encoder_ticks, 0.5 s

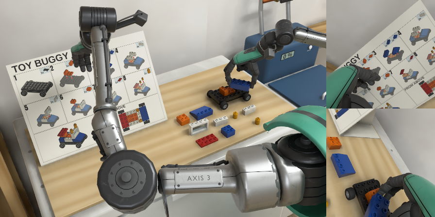R joints 74 41 -65 102 64 -67 19, 552 -71 100, 0 1 -100, 80 60 0, 57, tips 15 11 124, 24 83 125, 7 84 125, -10 41 56, -22 42 51. L joints 87 71 -49 93 76 -86 17, 541 407 284, 0 0 -100, -100 0 0, 96, tips 15 12 123, 21 -106 124, 4 -106 125, -13 -107 122, -28 -104 102. Torso joints 243. Base. Camera -209 610 759, 71 -36 -61, -47 -88 -3
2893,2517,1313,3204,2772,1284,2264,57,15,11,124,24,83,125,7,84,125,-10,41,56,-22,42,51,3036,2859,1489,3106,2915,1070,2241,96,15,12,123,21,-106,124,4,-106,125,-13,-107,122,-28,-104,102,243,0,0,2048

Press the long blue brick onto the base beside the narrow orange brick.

2938,2307,1253,3088,2502,1096,2732,42,18,48,116,23,64,122,6,65,120,-10,43,56,-22,42,51,3038,2859,1489,3107,2915,1069,2242,96,15,12,123,21,-106,124,4,-106,125,-13,-107,122,-28,-104,102,243,0,0,2048
